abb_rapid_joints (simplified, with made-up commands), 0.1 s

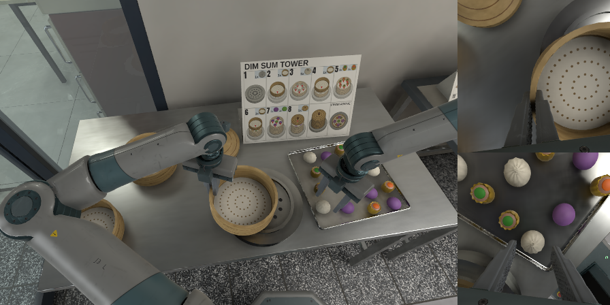R joints 117 18 -119 124 -78 60 -32, 453 -44 67, 0 0 -100, -79 -62 0, 57. L joints 101 62 -90 128 99 -94 50, 463 309 126, 0 1 -100, -29 -96 -1, 6. Torso joints 580. Base. Camera 122 256 802, 57 1 -82, 0 -100 -1
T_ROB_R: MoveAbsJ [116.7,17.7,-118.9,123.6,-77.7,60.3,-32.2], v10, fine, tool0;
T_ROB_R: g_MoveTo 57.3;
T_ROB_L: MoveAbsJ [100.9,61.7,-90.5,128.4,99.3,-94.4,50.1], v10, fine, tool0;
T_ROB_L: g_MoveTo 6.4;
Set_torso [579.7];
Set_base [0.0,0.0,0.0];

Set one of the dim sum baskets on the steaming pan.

T_ROB_R: MoveAbsJ [116.8,17.7,-118.9,123.7,-77.7,60.2,-32.1], v10, fine, tool0;
T_ROB_L: MoveAbsJ [99.6,54.1,-90.3,127.3,98.9,-92.6,56.5], v400, fine, tool0;
T_ROB_L: g_MoveTo 0.3;
Set_base [-0.1,0.2,0.0];
